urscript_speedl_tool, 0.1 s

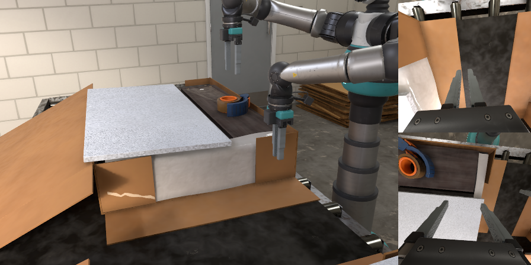R 107 224 1190, 0 100 0, 28 0 -96, 80. L 210 419 896, 0 100 0, 28 0 -96, 15. Camera 647, -1 36 93, 100 4 0

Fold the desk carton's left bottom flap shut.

speedl(in_tool([0.000, 0.000, 0.000, 0.00, 0.00, 0.00]), a=5) # right
rq_move(0) # right
speedl(in_tool([0.030, 0.008, 0.221, 0.00, 0.00, 0.00]), a=5) # left
rq_move(255) # left
